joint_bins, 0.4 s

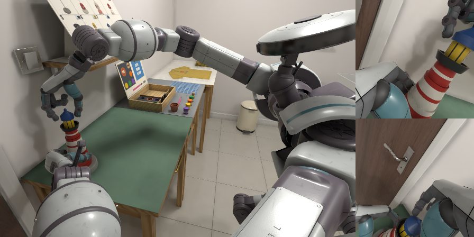R joints 145 15 -96 81 85 -64 42, 851 152 1044, -1 -1 -100, 88 47 -1, 26, tips 15 28 153, 28 93 155, 9 55 87. L joints 120 60 -98 103 64 -11 91, 850 161 870, 15 -85 -50, -99 -17 -2, 65, tips 25 -15 153, 31 -98 154, 6 -102 154. Torso joints 284. Base. Camera 358 620 1359, 19 -85 -49, -97 -23 3

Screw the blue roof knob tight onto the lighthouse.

128 128 128 128 128 128 128 1 125 141 128 132 114 127 128 128 128 128 128 128 128 128 128 128 108 128 128 128 128 128 128 128 128 128 128 128 128 128
